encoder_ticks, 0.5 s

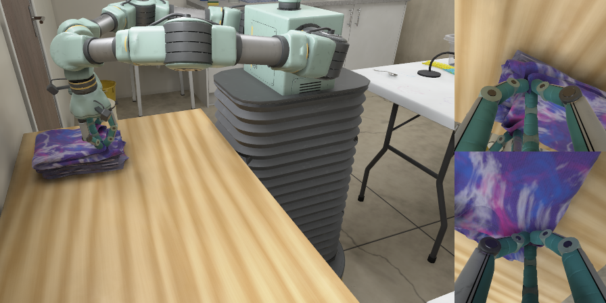R joints 100 17 -105 68 -98 90 -64, 608 -70 79, 2 15 -99, -8 -98 -15, 2, tips 0 -8 146, 7 3 146, -10 6 147. L joints 102 13 -110 64 -93 96 67, 592 68 83, -9 -9 -99, 63 76 -13, 4, tips 0 9 147, 8 -5 147, -10 -4 147. Torso joints 264. Base. Camera 582 949 509, -31 -82 -49, -93 36 0
3189,2239,850,2820,938,3066,1322,2,0,-8,146,7,3,146,-10,6,147,3214,2197,799,2771,986,3140,2810,4,0,9,147,8,-5,147,-10,-4,147,264,0,0,2048

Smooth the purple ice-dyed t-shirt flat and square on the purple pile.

3198,2254,853,2864,933,3063,1353,0,0,-6,145,5,3,145,-3,1,143,3219,2211,802,2807,983,3133,2834,0,0,6,146,2,-1,143,-5,-3,146,264,0,0,2048
